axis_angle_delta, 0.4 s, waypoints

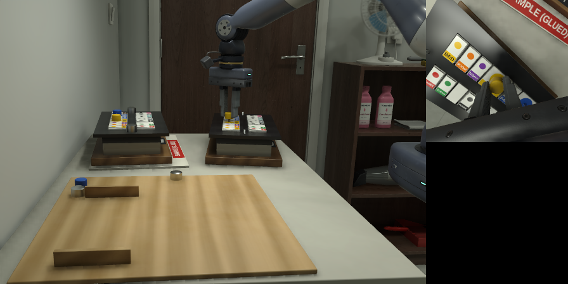R 492 -349 110, 0 1 -100, 77 -63 0, 22. Base. Camera 664 823 308, -11 -97 -23, -99 10 2

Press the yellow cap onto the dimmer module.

position: -0.1 0.0 -2.1; gripper: 1.2
base: 0.0 0.0 0.0
